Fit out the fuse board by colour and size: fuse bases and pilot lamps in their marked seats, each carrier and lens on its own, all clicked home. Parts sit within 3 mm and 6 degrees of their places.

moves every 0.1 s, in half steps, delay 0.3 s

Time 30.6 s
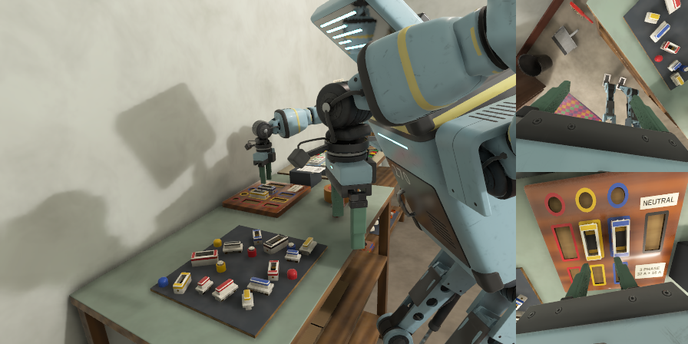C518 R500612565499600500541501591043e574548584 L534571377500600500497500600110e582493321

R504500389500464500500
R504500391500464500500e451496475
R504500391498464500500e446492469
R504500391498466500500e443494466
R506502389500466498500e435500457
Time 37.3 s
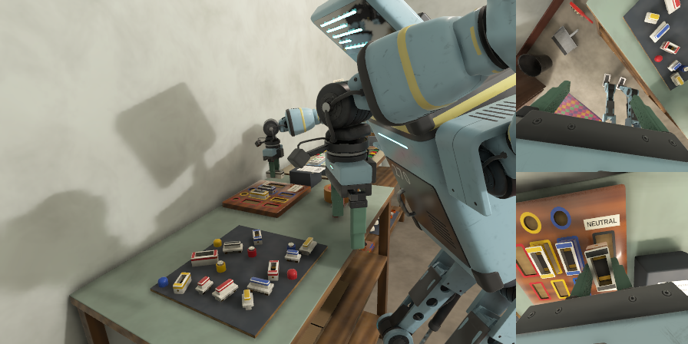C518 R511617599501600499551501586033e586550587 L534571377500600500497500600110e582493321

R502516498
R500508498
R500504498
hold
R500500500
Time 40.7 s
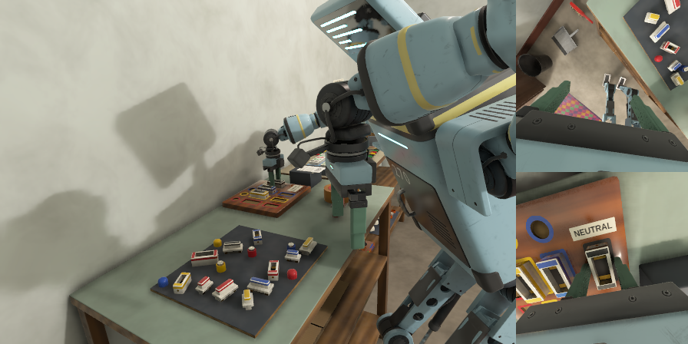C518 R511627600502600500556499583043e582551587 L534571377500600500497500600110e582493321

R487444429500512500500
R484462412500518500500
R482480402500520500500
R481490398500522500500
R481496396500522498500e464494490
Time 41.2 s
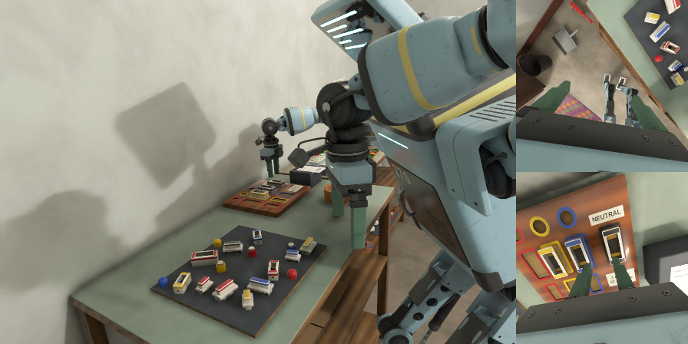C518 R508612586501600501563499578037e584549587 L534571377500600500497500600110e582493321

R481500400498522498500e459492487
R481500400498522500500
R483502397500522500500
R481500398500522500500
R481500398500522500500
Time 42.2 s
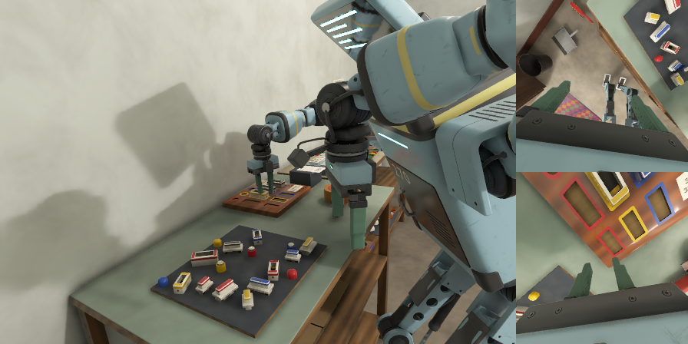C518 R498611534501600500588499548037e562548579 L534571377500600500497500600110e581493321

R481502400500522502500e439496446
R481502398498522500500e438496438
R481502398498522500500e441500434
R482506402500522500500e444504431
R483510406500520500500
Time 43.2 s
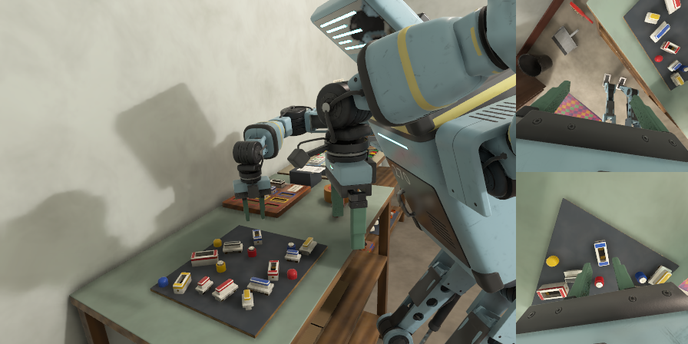C518 R488616484500600500599500510037e530550547 L534571377500600500497500600110e582493321

hold
R500502500
hold
hold
R500516500
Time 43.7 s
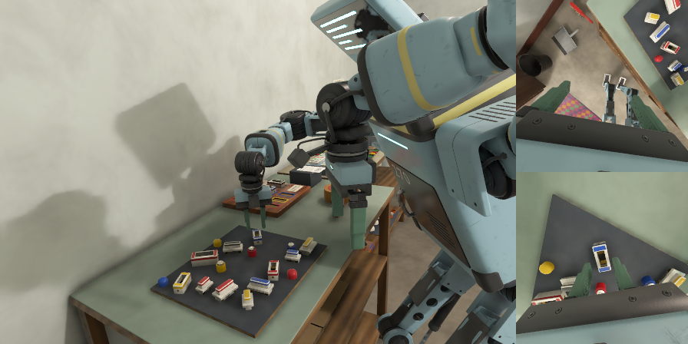C518 R488621484500600500600500508037e530553547 L534571377500600500497500600110e582493321

R502530500502502500500
R502536500
R500532500500500500500
R500524500
R500514500
hold
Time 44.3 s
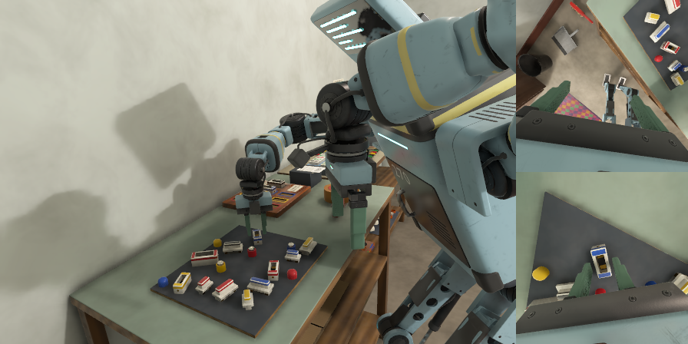C518 R488627484500600501600500507037e530555547 L534571377500600500497500600110e582493321

hold
R500500500500500500463
hold
hold
hold
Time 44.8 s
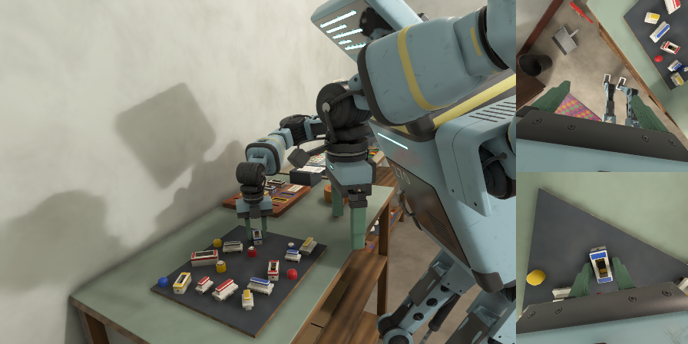C518 R488630484500600500600500508037e530557546 L534571377500600500497500600110e582493321

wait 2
R500472500
R501444504
R505422515e510456523
R512420534e518454533
R521434559500494500500
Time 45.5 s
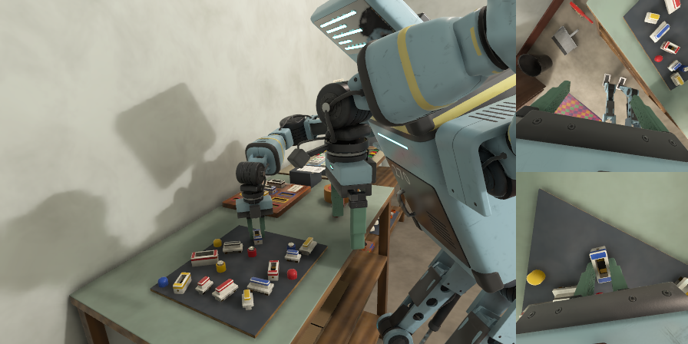C518 R488628484500600500600500508025e530556547 L534571377500600500497500600110e582493321

R531458582500486498500
R534478593500478498500
R534486597500474500500
R536494597500472500500
R536496597500470500500
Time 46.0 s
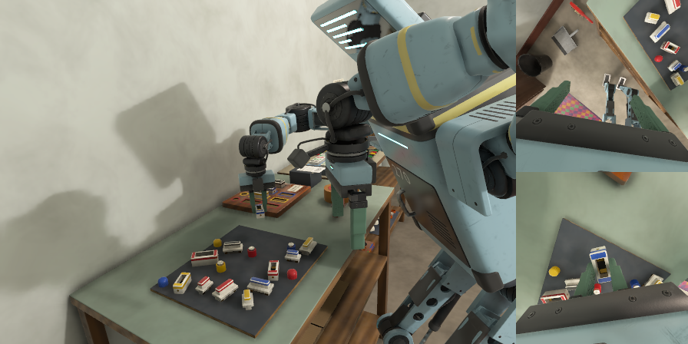C518 R493611496500600500599500513025e538547558 L534571377500600500497500600110e582493321

R536500597502470500500e578496557
R535500599502470500500e581496552
R535500599500470500500e581500544
R536500597500470500500
R534500597500470500500
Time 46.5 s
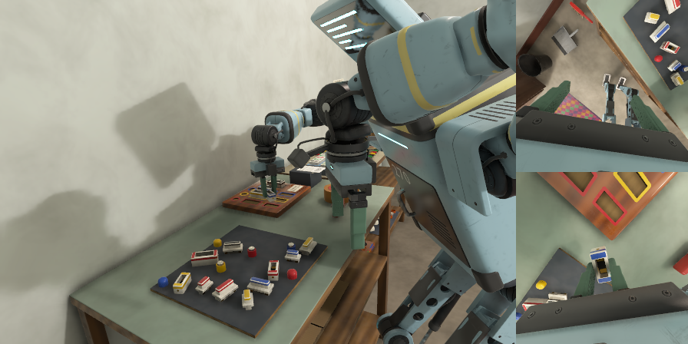C518 R503609522499600500593501538025e557547576 L534571377500600500497500600110e582493321

R537506599502470500500
R536508597500470500500
R534516593500470500500
R530528586500470500500
R526540573502470500500
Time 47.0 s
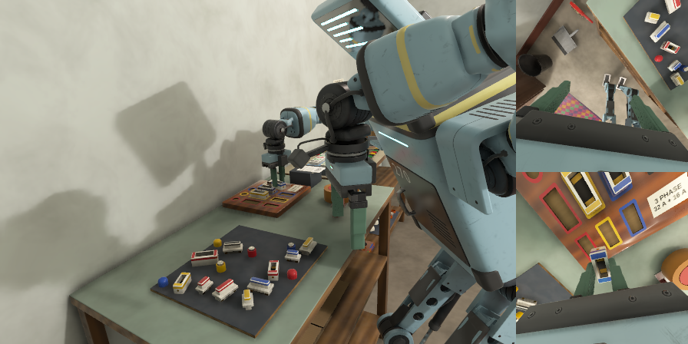C518 R514609551499600500577501564025e584548587 L534571377500600500497500600110e581493321

R517550546502474500500
R508552521500482502500
R503542506
R500526500500498500500
R500514498
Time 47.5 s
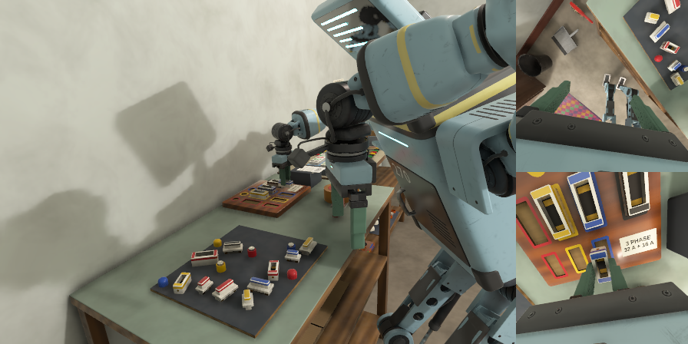C518 R520618569500600500560500580025e593549589 L534571377500600500497500600110e581493321

R500508498
R500504500
hold
R500500500
hold
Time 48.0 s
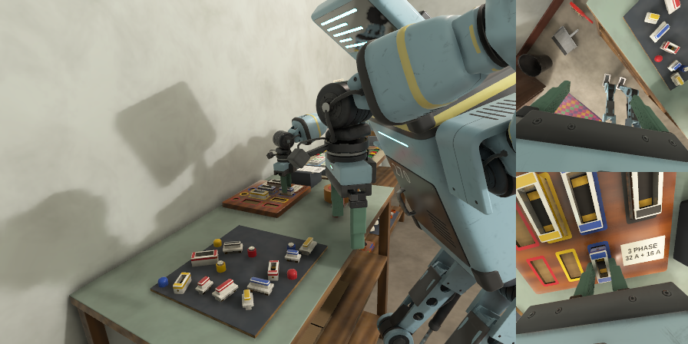C518 R520625570499600500556500583025e592549589 L534571377500600500497500600110e581493321

hold
R500502500
R500504500500498498500
R500508500
R500512500
R500510500
hold
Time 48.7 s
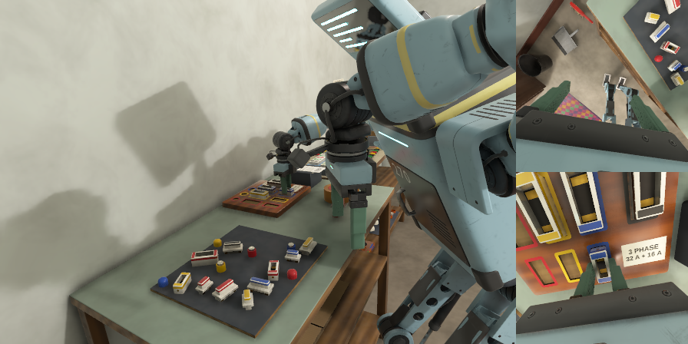C518 R520626570500600500556500583025e592549589 L534571377500600500497500600110e581493321

hold
R500514500
R500524500
R500532500
R502536502
R502538502
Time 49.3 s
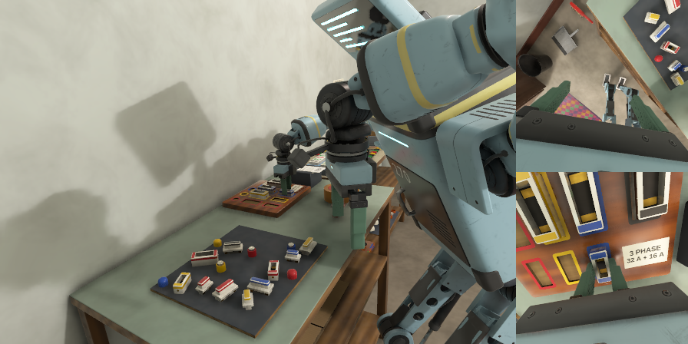C518 R520627570500600500556500583025e591550588 L534571377500600500497500600110e581492321

R502534502
R502520502
R502504502
R500498500
R500494500
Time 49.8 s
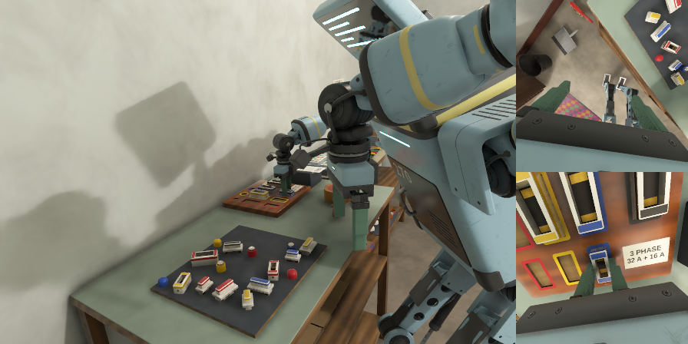C518 R520627570500600500556500583025e591550588 L534571377500600500497500600110e581492321

hold
hold
R500494500500500498510
hold
hold
hold
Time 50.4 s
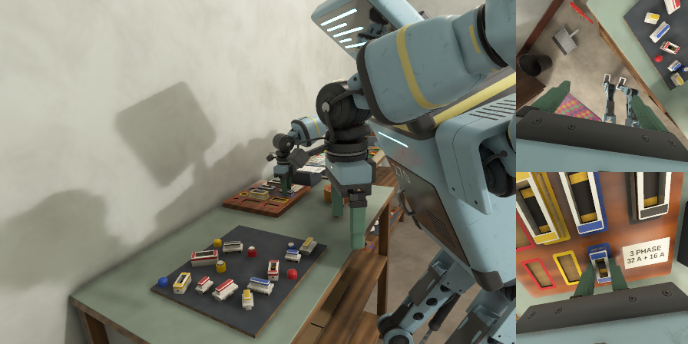C518 R520627570500600500556500583025e591550588 L534571377500600500497500600110e581493321

R500496500
R500474500
R499450494
R496440466500506500500
R492442434500512500500
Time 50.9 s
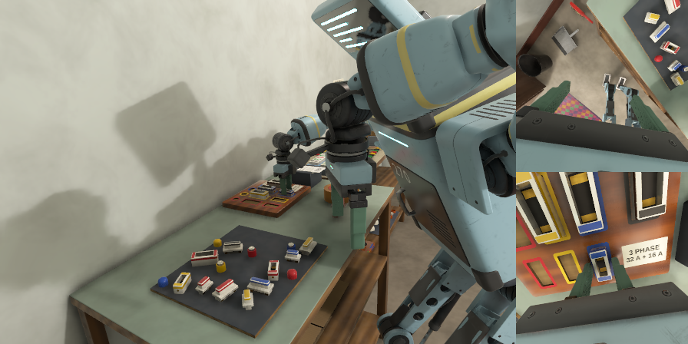C518 R520626570501600500556500583035e591550588 L534571377500600500497500600110e581493321

R488458411500516500500
R483476399500522500500
R485488395500524500500
R484494393500524498500
R484498393500524498500e422502474
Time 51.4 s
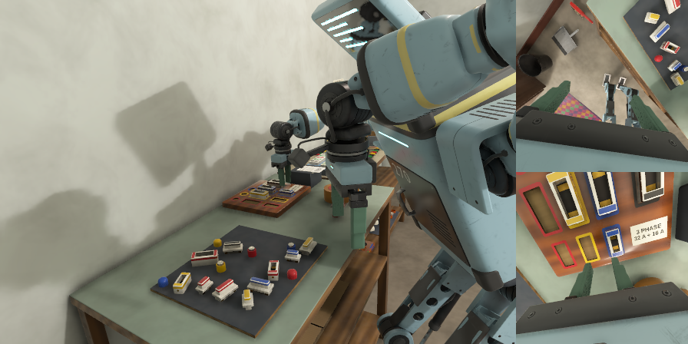C518 R519613558500600500562500579035e588548588 L534571377500600500497500600110e581492321

R484500393500526500500e421498470
R484500393500526500500e418500462
R485502395500524500500e419504458
R483500395498524500500
R484500393498526500500
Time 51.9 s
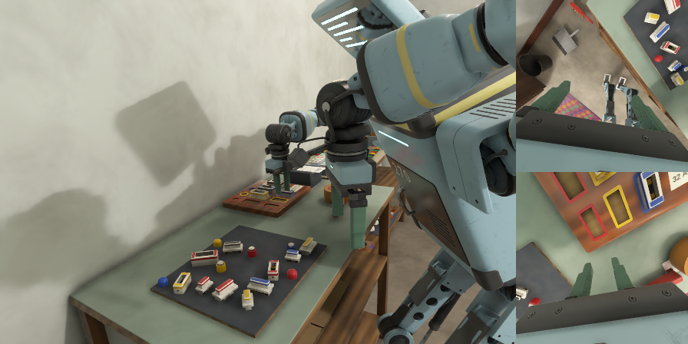C518 R513611526500600500580499561035e564550580 L534571377500600500497500600110e581493321

R484500393500526500500
R485500395500524500500
R484500393500524500500e429504424
R482500393500526500500e431500415
R482500393500526500500e439502414
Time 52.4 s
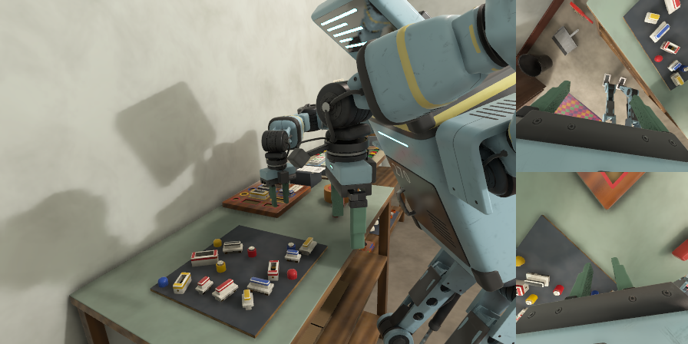C518 R509611501500600500590499543035e546551567 L534571377500600500497500600110e581492321

R485502395500524500500e447504410
R485500395500524502500
R484502393500524502500
R484502393498524500500
R485502395498524500500
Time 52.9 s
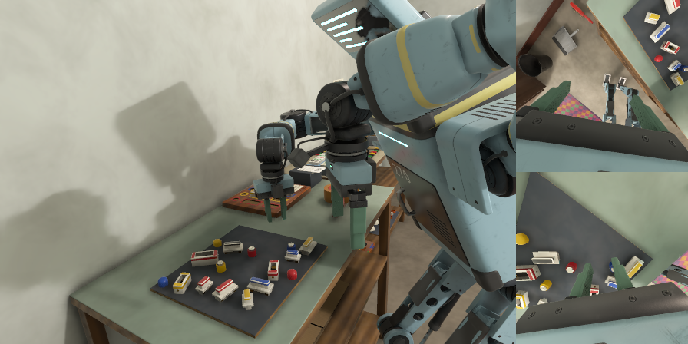C518 R504611472501600500598499521035e529552545 L534571377500600500497500600110e581492321

R486506401500524502500
R486514415500524502500
R492532449498520500500
R497546482498514500500
R498542500
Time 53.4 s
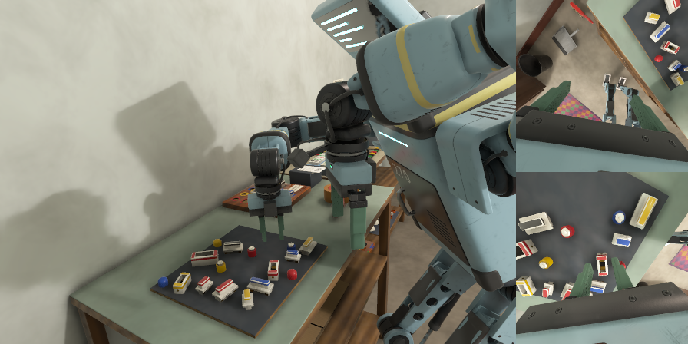C518 R500612444501600501600499499035e520554518 L534571377500600500497500600110e581492321

R500528502
R500514502
hold
R500500500
hold
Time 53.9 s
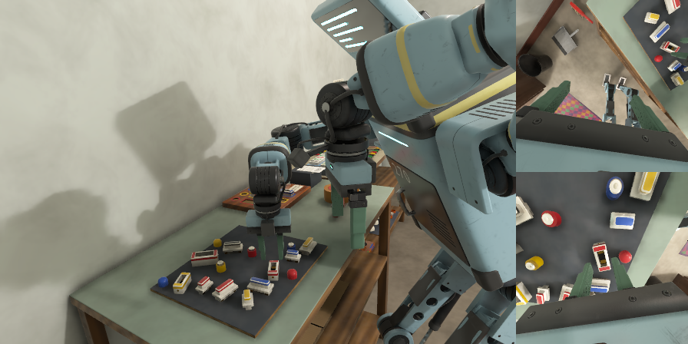C518 R499621438500600500599500488035e520559511 L534571377500600500497500600110e581492321

R500502500500500500503
R500516500
R498530500
R498536500
R500532500
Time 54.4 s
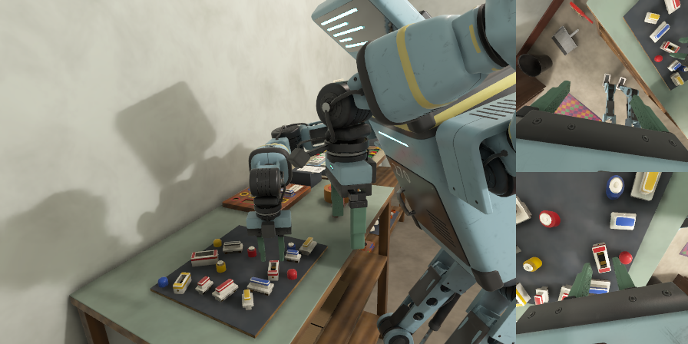C518 R499622438500600500599500488038e520559511 L534571377500600500497500600110e581492321

R502522500
R500514500
hold
hold
R500500500500500500462
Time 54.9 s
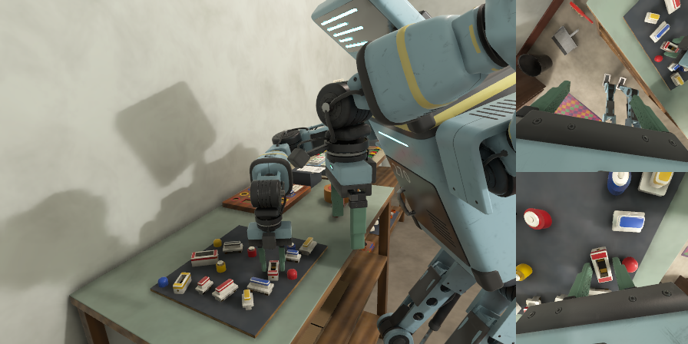C518 R499629438500600500599500488038e521563510 L534571377500600500497500600110e581492321

hold
hold
hold
hold
hold
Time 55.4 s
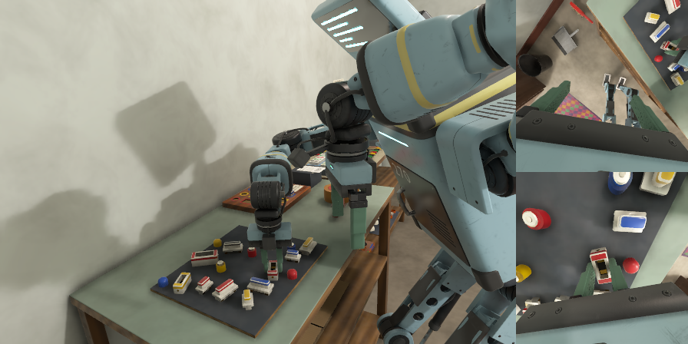C518 R499630438500600500599500488025e521564510 L534571377500600500497500600110e581492321

R500472500
R500444502
R499422516
R501422536e497450539
R502434565500494500500
R503456591500486500500
R504478607500476500500
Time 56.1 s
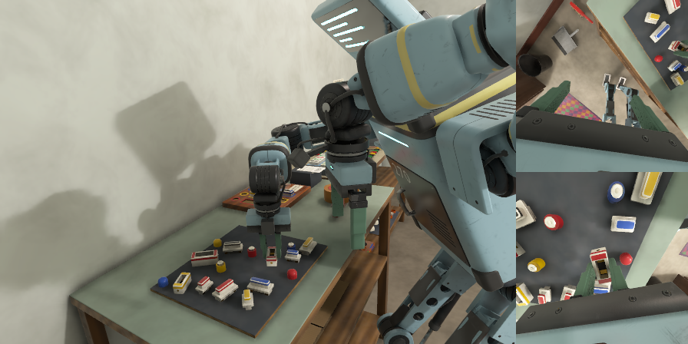C518 R499618440500600500599500488025e520559513 L534571377500600500497500600110e581492321

R502486609500470500500
R502494609502468498500
R502498608502468498500
R504500609500468500500
R504500609500468500500
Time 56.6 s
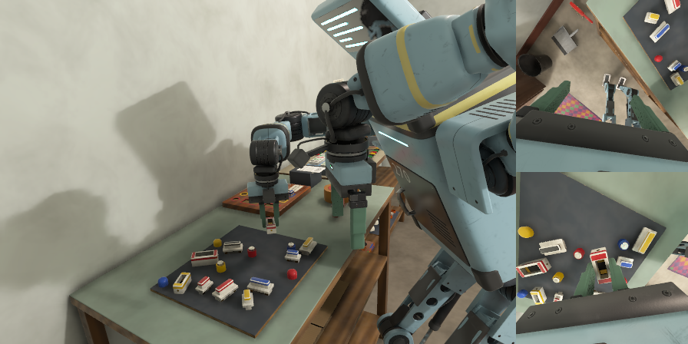C518 R500609465499600499600501507025e525552535 L534571377500600500497500600110e581492321

R502500609500468500500
R502500609500466500500e561490574
R502500609500466500500e566488571
R504500609500468500500
R502500608500468500500
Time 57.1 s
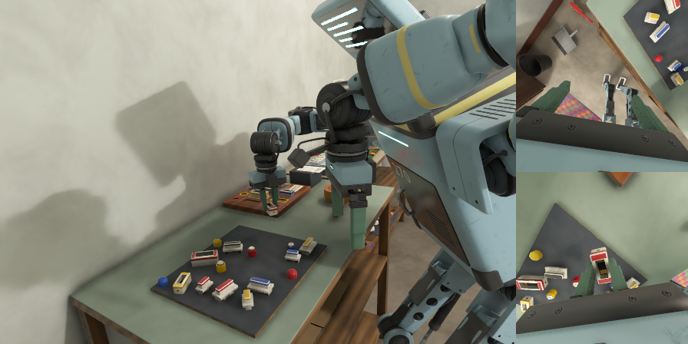C518 R501609495500600499593500536025e538551559 L534571377500600500497500600110e581492321

R502504608502466500500
R502508608502466500500
R501516606500468500500
R501528595500468500500
R503540581500468500500
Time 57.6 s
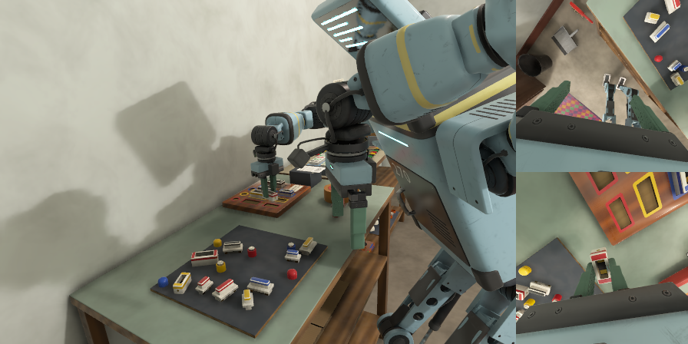C518 R502610527500600500576500565025e560550577 L534571377500600500497500600110e581492321

R501550551500474500500
R500550520500482502500
R501540504500490502500
R500528500500496500500e493500497
R500516500
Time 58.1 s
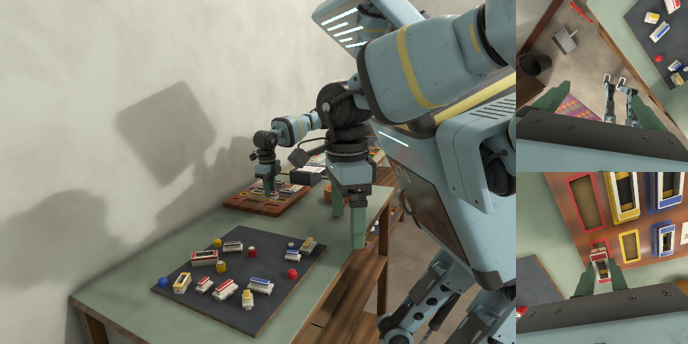C518 R503620544500600499558500582025e568553582 L534571377500600500497500600110e581492321

R500506500
R500504500
hold
hold
hold
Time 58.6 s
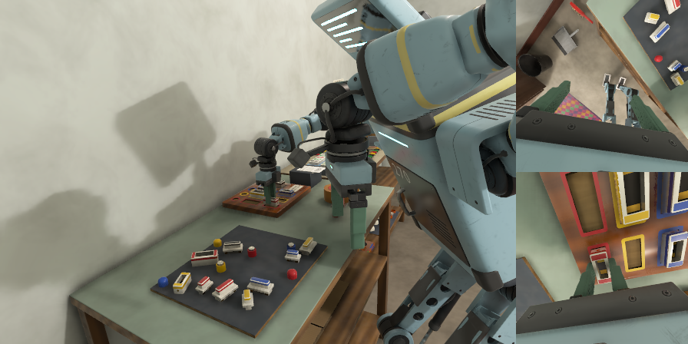C518 R502625544500600499556500583025e568553581 L534571377500600500497500600110e581493321

R502502498502500500500
R502504498
R500510500
R500514500
R500510500
hold
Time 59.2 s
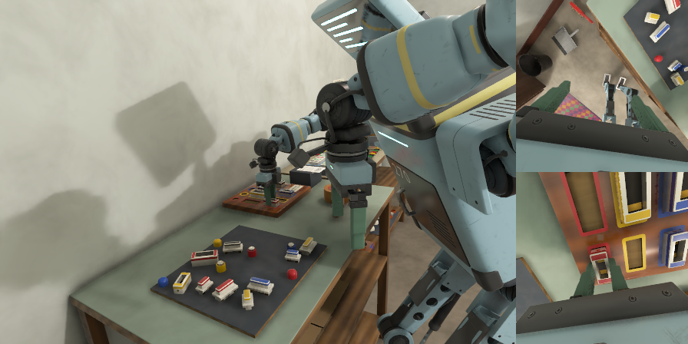C518 R503626544500600500556500583025e567553581 L534571377500600500497500600110e581493321

hold
R500514500
R500526500
R500532502
R500536502
R500538502
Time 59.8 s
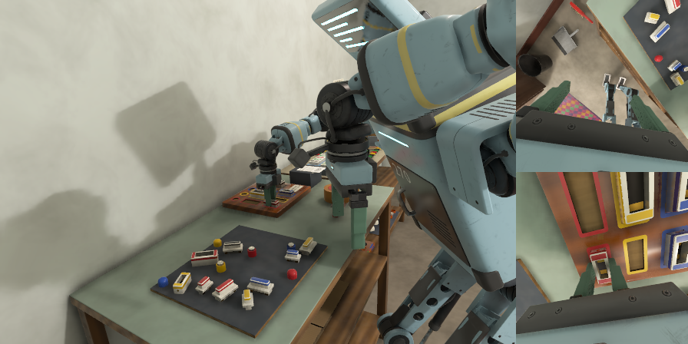C518 R503627544500600500556500583025e567554581 L534571377500600500497500600110e581493321

R500534502
R500520502
R500504502
R500498502
R500494500
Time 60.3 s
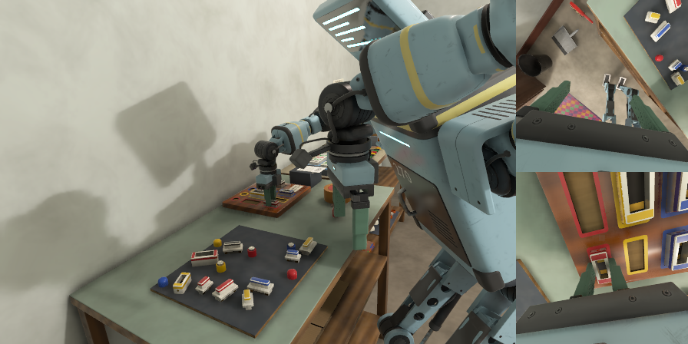C518 R503627544500600500556500583025e567554581 L534571377500600500497500600110e581493321

hold
hold
hold
R500494500500500500510
hold
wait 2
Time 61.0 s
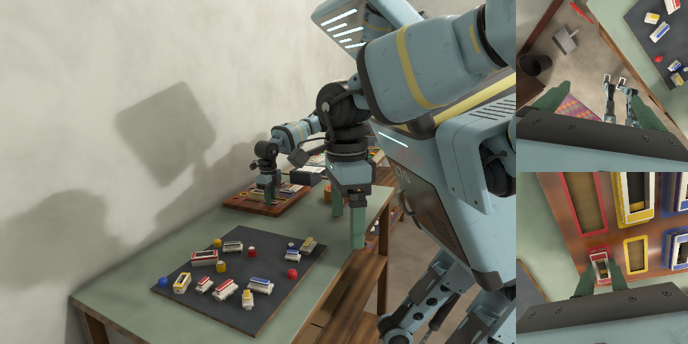C518 R503627544500600500556500583025e567554581 L534571377500600500497500600110e581493321

R500488500
R500462500
R503442483500500500503
R508438454500504498500
R511450427500508498500
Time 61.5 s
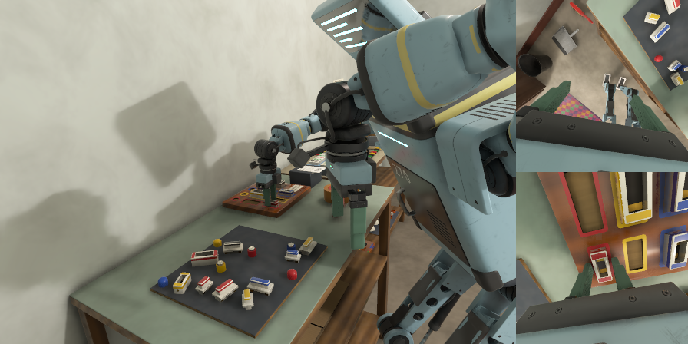C518 R502624544500600500556500583035e568553581 L534571377500600500497500600110e581493321

R512468412502510500500
R513482404500512500500e455490476
R514490402500512500500e450492471
R515494404500512500500
R514498402500514500500
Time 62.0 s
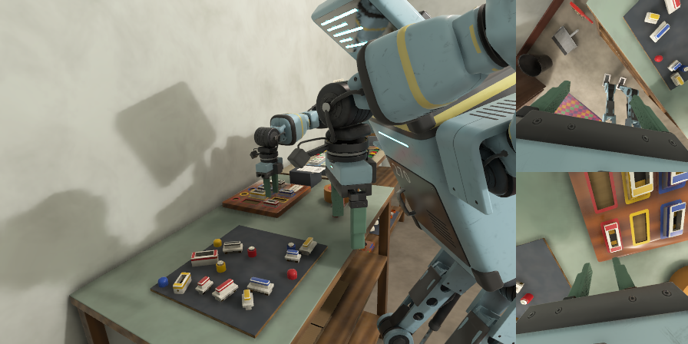C518 R505612528500600501561499579038e560550578 L534571377500600500497500600110e581493321

R514500402500514498500
R514502402500514498500
R514502402498514500500
R515500404498512500500e446502441
R515500404500512500500e445500433
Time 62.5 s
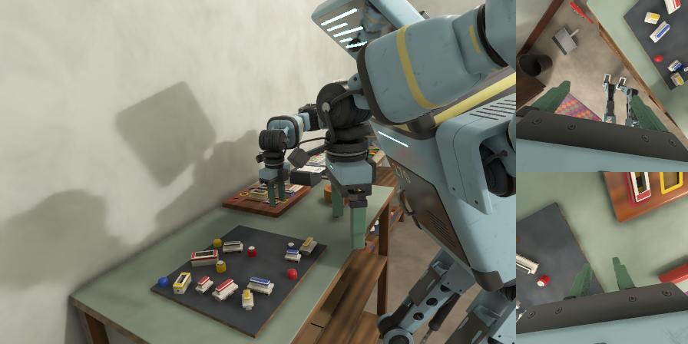C518 R508611502501600501570499571038e545551566 L534571377500600500497500600110e581493321

R512502402500514500500e445502425
R513508404500514500500
R513510408498512502500
R512522431498510500500
R506540466500508500500
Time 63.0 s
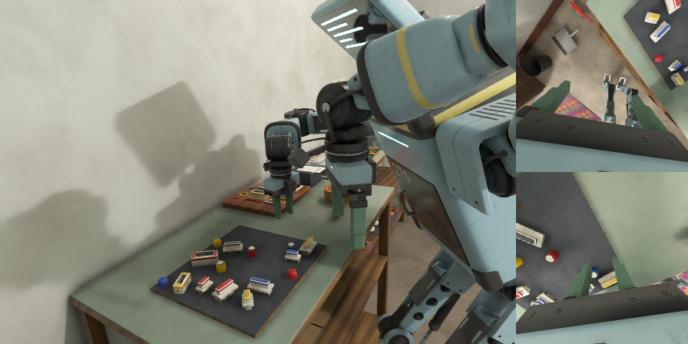C518 R512611475501600501579499562038e530553547 L534571377500600500497500600110e581493321

R501546494500506500500
R500536502
R500520502
R500508500
hold
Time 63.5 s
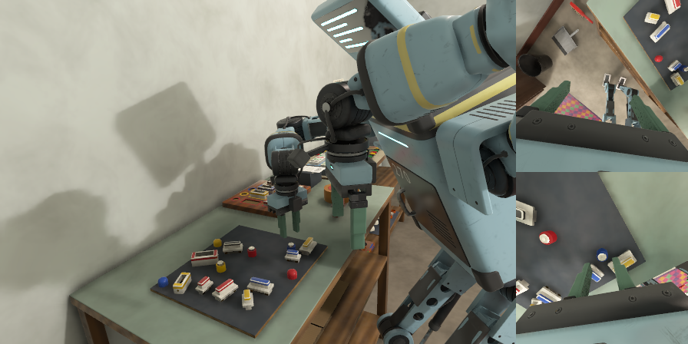C518 R513619463500600501583499555038e526557539 L534571377500600500497500600110e581493321

hold
R500500500
R500510500500500500497
R502524498
R502534498
R500536500
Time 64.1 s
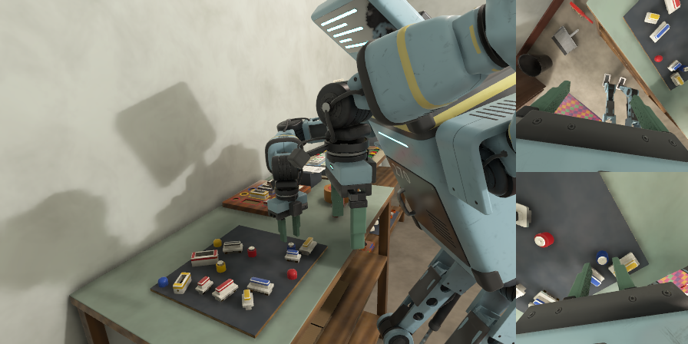C518 R513621464500600500583500555038e527559539 L534571377500600500497500600110e581493321

R500528500
R502518500
R500508500
hold
hold
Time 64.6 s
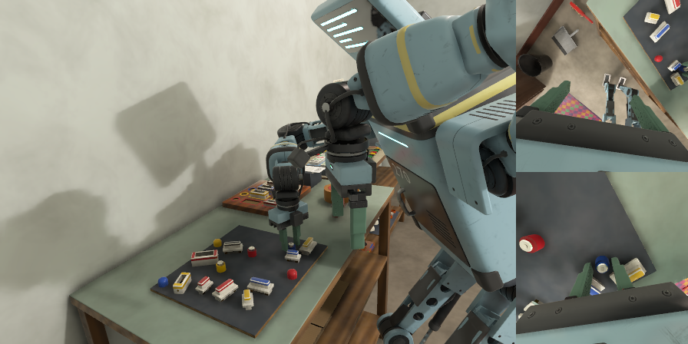C518 R513629463500600500583500555035e527563538 L534571377500600500497500600110e581493321

R500500500500500500465
hold
hold
hold
hold
hold
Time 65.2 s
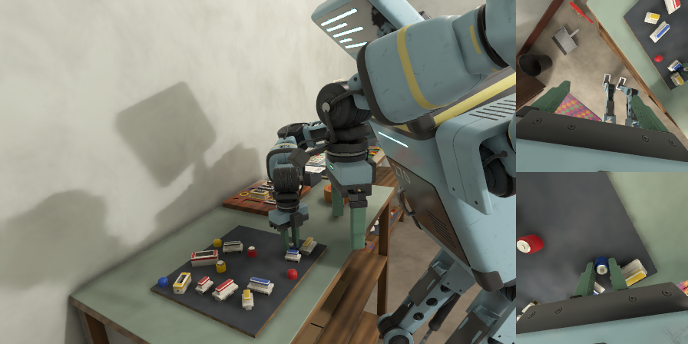C518 R513630464500600500583500555024e527564538 L534571377500600500497500600110e581493321

R500474500
R498444502
R495424515e501452518
R492420534
R484434566500498500500
R479458593500496500500
